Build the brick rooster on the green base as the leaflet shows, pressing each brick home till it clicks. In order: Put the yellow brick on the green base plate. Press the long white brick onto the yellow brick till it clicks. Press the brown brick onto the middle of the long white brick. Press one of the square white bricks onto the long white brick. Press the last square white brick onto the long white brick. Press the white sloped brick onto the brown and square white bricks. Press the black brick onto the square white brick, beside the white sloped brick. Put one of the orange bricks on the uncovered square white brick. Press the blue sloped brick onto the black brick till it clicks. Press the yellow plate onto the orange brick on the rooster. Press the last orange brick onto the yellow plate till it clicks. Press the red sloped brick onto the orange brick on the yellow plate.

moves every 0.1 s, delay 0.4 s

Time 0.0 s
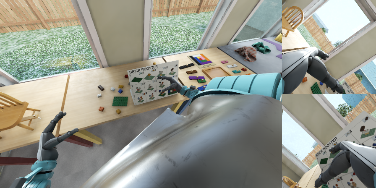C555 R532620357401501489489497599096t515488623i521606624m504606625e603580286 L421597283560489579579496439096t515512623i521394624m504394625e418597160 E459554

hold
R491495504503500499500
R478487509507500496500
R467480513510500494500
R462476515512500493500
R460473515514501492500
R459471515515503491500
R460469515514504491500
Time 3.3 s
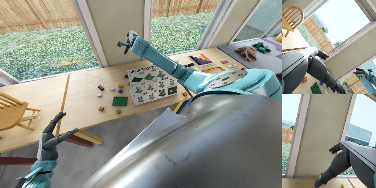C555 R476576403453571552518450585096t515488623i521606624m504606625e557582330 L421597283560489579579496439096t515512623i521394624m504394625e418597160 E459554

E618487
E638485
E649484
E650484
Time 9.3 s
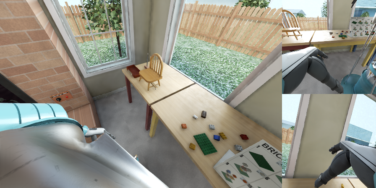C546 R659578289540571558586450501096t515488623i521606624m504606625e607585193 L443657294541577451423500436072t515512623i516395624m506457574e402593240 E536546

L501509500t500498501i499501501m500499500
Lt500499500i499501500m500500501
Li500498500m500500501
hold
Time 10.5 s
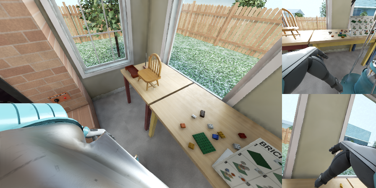C546 R660578289540571558586450501096t515488623i521606624m504606625e608585194 L443660294541577450423500436068t515510623i515397624m506456575e403594240 E536546

B514498445
B515497439
B516497434
B517497429
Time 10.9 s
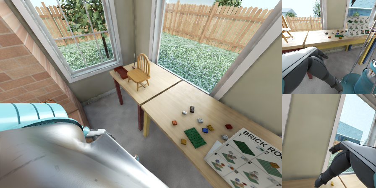C546 R659578289540571558586450501096t515488623i521606624m504606625e608585195 L443660294541577450423500436068t515510623i515397624m506456575e402594239 E536546

B518497426
B519496423
B520496421
B520496420
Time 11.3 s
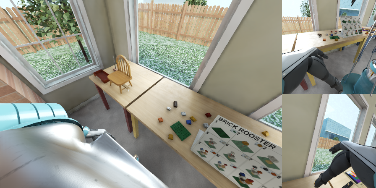C546 R659578289540571558587450501096t515488623i521606624m504606625e607585193 L443660294541577450423500436067t515509624i515397624m506456575e403594241 E536546

B520497419
Lt501501500 B519497420
Lt500501500 B519496421
B519496423
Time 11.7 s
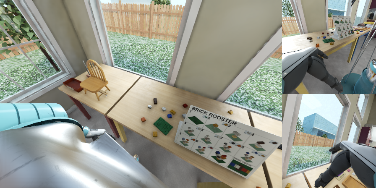C546 R659579289540571558587450501096t515488623i521606624m504606625e607585193 L443660294541577450423500436067t515509624i515397624m506456575e403594241 E536546

B518497426
B517497430
L499500500 B516497434
B515497439
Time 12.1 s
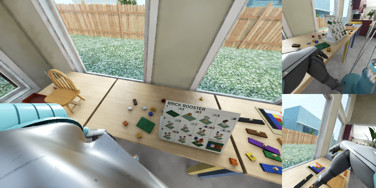C546 R659578289540571558587450501096t515488623i521606624m504606625e607585193 L443660294541577450423500436068t515510624i515397624m506456575e403594241 E536546

B514498445
B512498452
B510498458
B509499465
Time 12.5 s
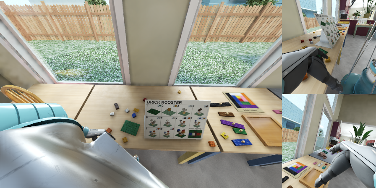C546 R659579289540571558587450501096t515488623i521606624m504606625e607585195 L443660294541577450423500436068t515510624i515397624m506456575e402594239 E536546

B507499473
B505499481
B502500489
hold
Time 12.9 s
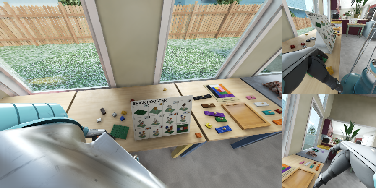C546 R659579289540571558587450501096t515488623i521606624m504606625e607585194 L443660294541577450423500436068t515510624i515397624m506456575e402594240 E536546

hold
hold
hold
hold
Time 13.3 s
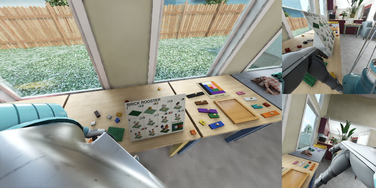C546 R659578289540571558586450501096t515488623i521606624m504606625e607585193 L443660294541577450423500436068t515510624i515397624m506456575e403594241 E536546

hold
L501504500t500494501i500508501
L502509501t500489501i500513501
L502511501t500487501i500515501
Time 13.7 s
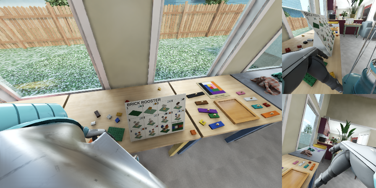C546 R659579289540571558586450501096t515488623i521606624m504606625e607585193 L443660294541577450423500436068t515510624i515397624m506456575e403594241 E536546

L502510501t500490500i500512500
L502510501t500491499i500512500
L502509501500501500500t500491499i500510500
L502508501t500490500i500505500
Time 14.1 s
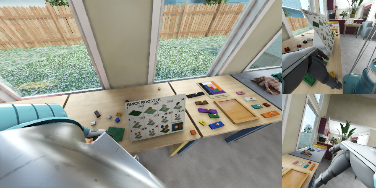C546 R659578289540571558586450501096t515488623i521606624m504606625e607585193 L444663295541576450423500436052t515500625i515409625m506456575e404596242 E536546

L502508501t500498500i500503500
L501507501t500489499i501513498m500500498
L501506500t500498500i500501500m500500499
L501506500t499500500i500499500
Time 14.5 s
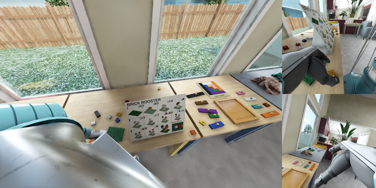C546 R659578289540571558586450501096t515488623i521606624m504606625e607585193 L445667295541576450423500437033t515488624i515422625m506456575e405598244 E536546

L501505500t499501501i499494501m500500501
L500505500
L500504500t500498500
L500504501
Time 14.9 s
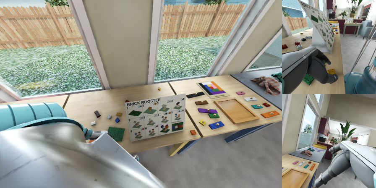C546 R659578289540571558586450501096t515488623i521606624m504606625e607585193 L445670295541576450423500437029t515485624i515425625m506456574e406599245 E536546

L500503500
L500502500
L500502500
hold
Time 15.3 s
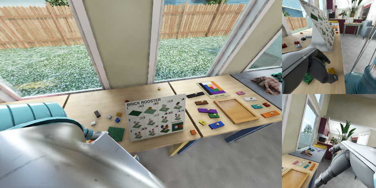C546 R659578289540571558586450501096t515488623i521606624m504606625e607585193 L445672295541576450423500437029t515483625i515423626m506456574e407599246 E536546

hold
hold
hold
hold
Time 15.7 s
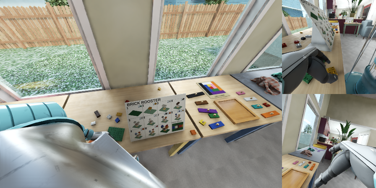C546 R659578289540571558586450501096t515488623i521606624m504606625e607585193 L445673295541576450423500437028t515483625i515423626m506456574e407600247 E536546

L500504501
L500507502t500497500i500504500
L501509501t500495500i500506500
L500509500t500495500i500506500
L500507500t500495500i500506500
L500504500t500496500i500506500
L500502500t500496500i500506500
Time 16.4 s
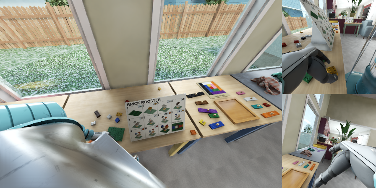C546 R659578289540571558586450501096t515488623i521606624m504606625e607585193 L445674296541576450423500437026t515482625i515425626m506456574e408601248 E536546

Lt500495500i500507500
Lt500497499i500505499
L500499500t501490498i502511497m500500498
L500495499t501483495i503517494m500500497
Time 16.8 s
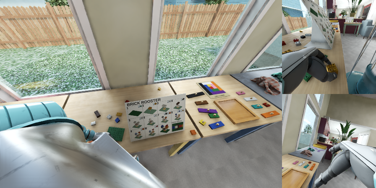C546 R659578289540571558586450501096t515488623i521606624m504606625e607585193 L446677296541576450423500437017t515476625i515432626m506456574e409602249 E536546

L500489500500499500500t502480495i503518494m500500497
L500483504500494500500t501479494i502518494m500500497
L500481509500489500500m500500497
L500485514500485499500m500500497
L501490517500483499500t502481495m500500497e501497489
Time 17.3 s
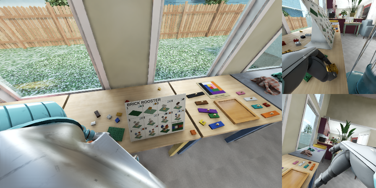C546 R659578289540571558586450501096t515488623i521606624m504606625e607585193 L446676296541577450423500436015t515476624i516435625m506456572e408601248 E536546

L501494518500482500500e498495491
L501497518500482500500m500500497e497494493
L501498517501482500500e497495493
L501498517501482500500m500500497e497495493
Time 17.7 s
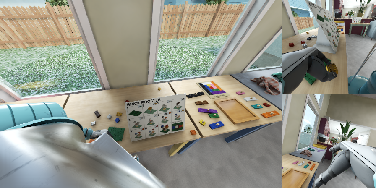C546 R659578289540571558586450501096t515488623i521606624m504606625e607585194 L446669301549576458435500424015t515475624i515435625m506456569e408599242 E536546

L501499518500482500500e497496495
L502500519500483500500e498497497
L502502519500483500500m500499498e498498500
L502504518500485500500e502501501
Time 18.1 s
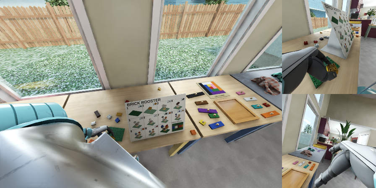C546 R659579289540571558587450501096t515488623i521606624m504606625e607585193 L447667309558577472457500410015t515475624i515435625m507456566e407596239 E536546

L501508513501490500500e504504502
L501512506501495500500e503505504
L500511502500498500500e500502504
L500508500e499501504
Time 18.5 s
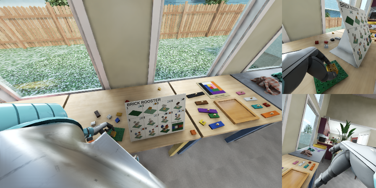C546 R660578289540571558586450501096t515488623i521606624m504606625e607585193 L448668318564576489483500401015t515475624i515435625m507455563e406596239 E536546

hold
hold
hold
L500501500
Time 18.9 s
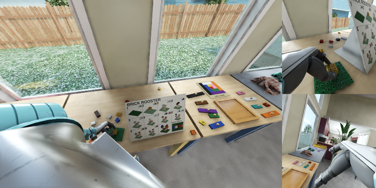C546 R659578289540571558587450501096t515488623i521606624m504606625e607585193 L448672320564576492488500401015t515475624i515435625m507455562e407597241 E536546

hold
hold
hold
L499501499
L498502499
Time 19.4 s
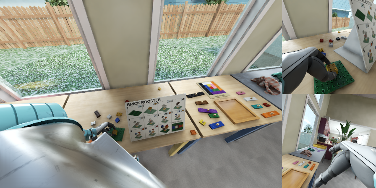C546 R659578289540571558586450501096t515488623i521606624m504606625e607585193 L448673320564576492488500401015t515475624i515435625m507455562e407597241 E536546

L498504500
L500504500
L500504500
L500503500
L500502501
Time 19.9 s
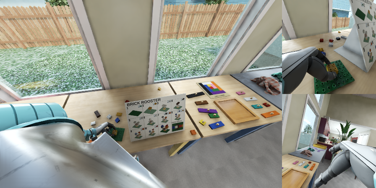C546 R659578289540571558586450501096t515488623i521606624m504606625e607585193 L447674320564576492488500401015t515475624i515435625m507455562e407598241 E536546

hold
L500502500
hold
hold
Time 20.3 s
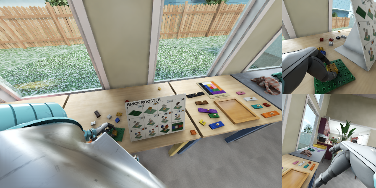C546 R659578289540571558586450501096t515488623i521606624m504606625e607585193 L447675320564576492488500401015t515475624i515435625m507455562e408598242 E536546

hold
hold
L500503500
L500505500
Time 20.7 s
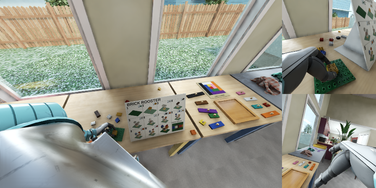C546 R659578289540571558586450501096t515488623i521606624m504606625e607585194 L447675320564576492488500401015t516475624i515435625m507455562e408599242 E536546

L500505500499500501500
L500506499t499480495
hold
hold
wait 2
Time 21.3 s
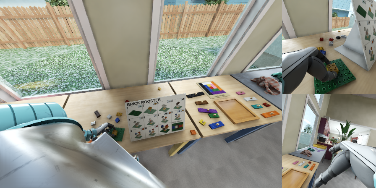C546 R659578289540571558586450501096t515488623i521606624m504606625e607585194 L447676320564577492488499401015t517475624i515435625m507455562e408599243 E536546

hold
L500502499t499490498i501509498
L500499499t500499500i500501500
L500499500t500501500i500499500
L500498500t500502500i500499500
L500494500t500502500i500499500
L500491500t500502500i500498500
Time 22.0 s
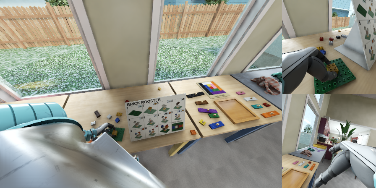C546 R659578289540571558587450501096t515488623i521606624m504606625e607585194 L447676320564577492488499401016t516476625i515434625m507455562e408599242 E536546

L500490500t500506500i500492500m500501504
L501490500t500504500m500501506
L500493500t500502500m500499507
L500497500m500500506
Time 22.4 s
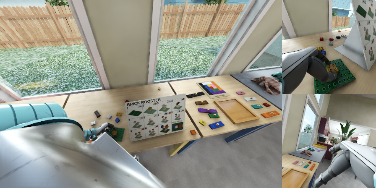C546 R659578289540571558586450501096t515488623i521606624m504606625e607585193 L447673320564577492488499401020t516478625i515432626m507455562e406597242 E536546

Lm500500506
hold
L501499500t499501500i500499500
L503491504500501500500t499502500
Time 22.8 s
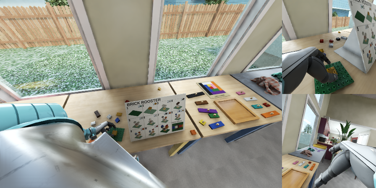C546 R659578289540571558586450501096t515488623i521606624m504606625e607585193 L447670320564577492488499401027t516482625i515425626m507456569e405596241 E536546

L507481509500503500500
L514473518500506500500t500501500
L521468527501509501500
L526465532501512501500
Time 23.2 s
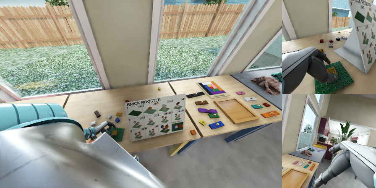C546 R659578289540571558586450501096t515488623i521606624m504606625e607585193 L448670320564577491488499401027t515482625i515424626m507456574e404595241 E536546

L528465534500513501500
L528465534500514502500
L528465534501515502500
L528465534501516501500
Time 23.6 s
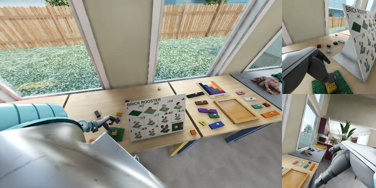C546 R659578289540571558586450501096t515488623i521606624m504606625e607585194 L454658328561578486477500403028t515483625i515424626m507456574e396592253 E536546

L528466534501516501500
L528466534501516501500
L528465534501516501500
L528465534502516501500
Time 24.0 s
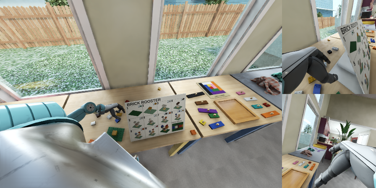C546 R659578289540571558586450501096t515488623i521606624m504606625e607585193 L466643342555579473457499410028t515483625i515424626m507456574e394591276 E536546

L528465534502515501500
L528465534502514501500
L528464534502513501500
L528465533502512501500
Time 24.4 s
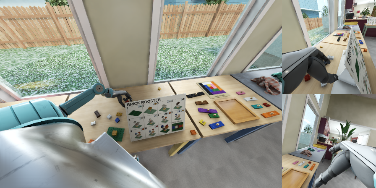C546 R659578289540571558586450501096t515488623i521606624m504606625e607585193 L478628356546581462437499423028t515483625i515424626m507456574e401587300 E536546

L528466532501511501500
L524471527501509500500
L518477520502506500500
L509487511
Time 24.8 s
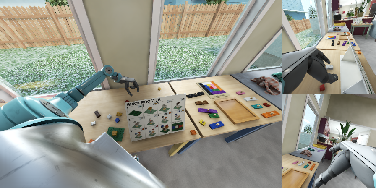C546 R659578289540571558586450501096t515488623i521606624m504606625e607585194 L491612372534582455421499439028t515483625i515424626m507456574e417582320 E536546

L503495504
L500500501500500500500
hold
hold
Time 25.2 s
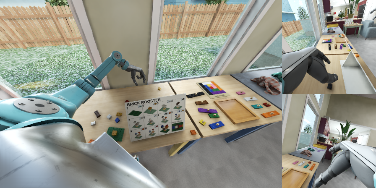C546 R659578289540571558586450501096t515488623i521606624m504606625e607585193 L498603380529583453415500447028t515483625i515424626m507456574e431576330 E536546

hold
R500503500e497506502 L500503500
R500508500e494516505 L500508500e501509500
R500514501e492524507 L500513500e502516500
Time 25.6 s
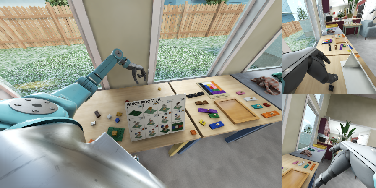C546 R659578289540571558587450501096t515488623i521606624m504606625e607585193 L498603381529583453415500447028t515483625i515424626m507456574e431576330 E536546

R500517501e493529508 L500517500e501521500
R500521500e493532508 L500521500e501524501
R500526500e492534507 L500525501e501526501
R501527500500500500500e491534507 L501527501e501526500
